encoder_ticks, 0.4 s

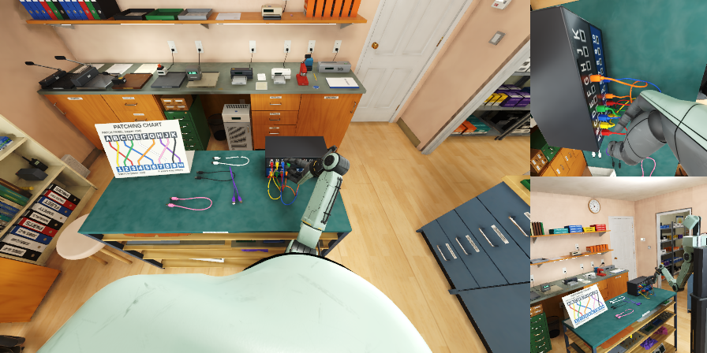R joints -3 23 100 44 -106 124, 633 228 1051, 18 97 -17, -6 -16 -98, 9, tips 20 36 149, 21 76 150, 8 52 90, -13 48 79. Torso joints 703. Base. Head 30 52. Camera 95 37 1676, 53 31 -79, 50 -87 0
2010,2310,3185,2550,843,3460,9,20,36,149,21,76,150,8,52,90,-13,48,79,703,0,0,2048,2389,2639

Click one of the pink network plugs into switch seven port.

1926,2262,3287,2508,873,3359,9,20,36,149,21,76,150,8,52,90,-13,48,80,703,0,0,2048,2388,2639
